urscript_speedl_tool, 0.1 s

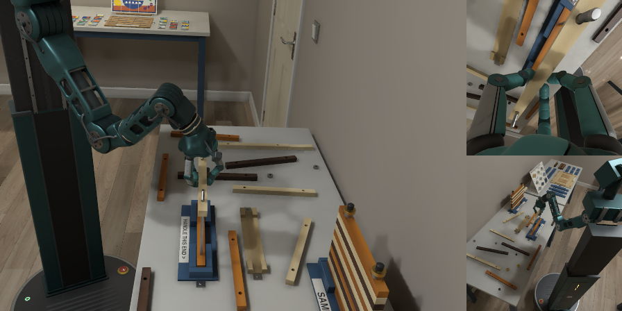R -52 654 992, 4 100 2, -100 4 -7, 19, tips 0 -27 153, 11 7 149, -11 6 148. Base. Camera 864, 3 50 87, 100 -6 0

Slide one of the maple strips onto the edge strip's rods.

speedl(in_tool([0.003, 0.008, 0.206, 0.00, 0.00, 0.00]), a=5)
rq_move(248)
set_thumb([0.000, 0.000, 0.000])
set_index([0.000, 0.000, 0.000])
set_middle([-0.009, 0.000, 0.002])
set_base([0.000, 0.000, 0.00])
